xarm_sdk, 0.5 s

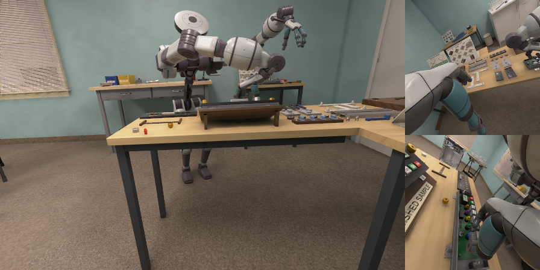R 707 126 802, -8 -8 -99, -66 -74 11, 5, tips 24 40 133, 26 76 136, 9 54 92. L 521 573 1118, 0 -1 -100, -100 0 0, 119, tips 22 14 152, 30 -130 154, 6 -130 154. Base. Camera 1592 -393 969, -91 27 -31, 30 95 -5
right.set_servo_cartesian([706.6, 126.5, 802.1, 173.4, 0.5, -41.7])
right.set_gripper_position(34)
right.move_thumb(24.3, 40.1, 133.4)
right.move_index(26.4, 76.2, 135.5)
right.move_middle(8.9, 54.1, 91.8)
left.set_servo_cartesian([520.7, 572.9, 1118.4, 180.0, -0.3, -90.0])
left.set_gripper_position(850)
left.move_thumb(21.5, 13.6, 151.9)
left.move_index(29.9, -129.6, 153.6)
left.move_middle(5.8, -130.1, 154.5)
base.move(0.0, 0.0, 0.0)

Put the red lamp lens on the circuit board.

right.set_servo_cartesian([712.1, 29.5, 839.2, 173.4, 0.5, -41.7])
right.move_thumb(24.2, 39.9, 133.3)
right.move_index(26.2, 77.0, 135.5)
right.move_middle(8.9, 54.2, 93.1)
left.set_servo_cartesian([520.5, 572.7, 1119.1, 180.0, -0.3, -90.0])
base.move(0.1, 0.0, 0.0)
